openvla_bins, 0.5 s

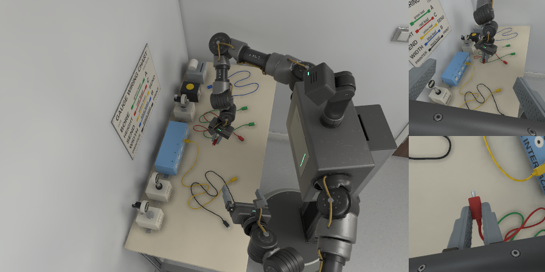R 57 21 1640, -23 61 76, -85 -50 14, 15. L 121 181 1076, -18 -57 80, 94 15 32, 110. Base. Camera 2345, -8 -53 -85

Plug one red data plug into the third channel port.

89 136 130 121 162 215 0 128 128 128 128 128 128 255 128 128 128
